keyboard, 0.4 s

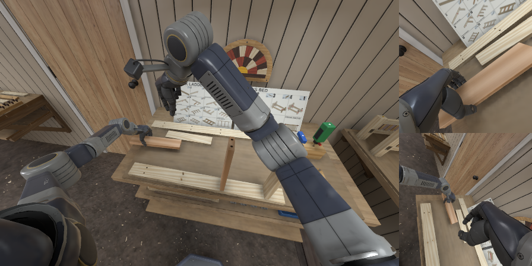R -95 266 384, 0 100 0, -57 0 82, 8, tips 15 30 124, 15 63 126, 7 43 74, -10 40 66, -21 39 59. L -312 637 600, 4 100 -1, -20 0 -98, 57, tips 17 -10 125, 19 -83 125, 3 -82 125, -13 -80 121, -27 -77 109. Base. Head 10 44. Camera 1518, 0 69 72, 100 0 0

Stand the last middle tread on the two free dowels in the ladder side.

R> x1 L> d29 r17 s21 k3 l14 x15
